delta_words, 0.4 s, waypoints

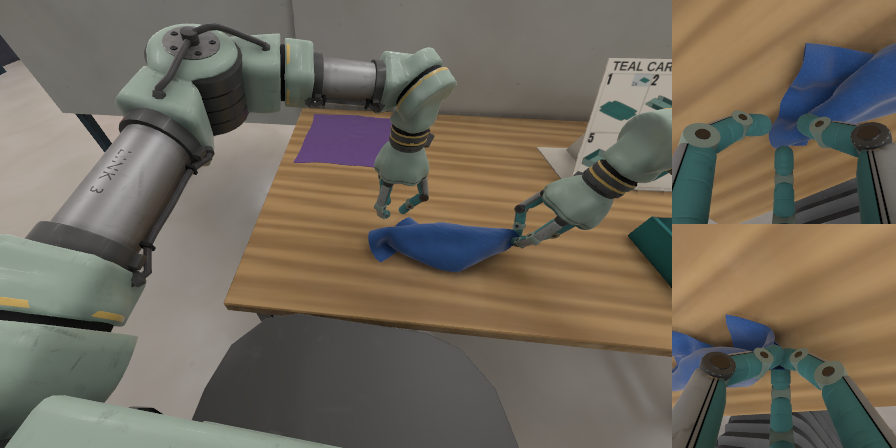R 366 419 326, -30 95 4, 35 15 -92, 0, tips 0 -8 144, 0 2 147, -10 2 145. L 115 393 389, -1 100 0, 98 1 -18, 27, tips 0 22 145, 18 -11 144, -18 -10 144. Base. Head 9 49. Camera 1278, 0 75 66, 100 0 0

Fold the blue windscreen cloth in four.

R right 0 open 16t500515491i476484479m522491485 L right 12 down 33 away 16 ccw 5 open 8t500504502i504498503m496498503 B500500500 E501500
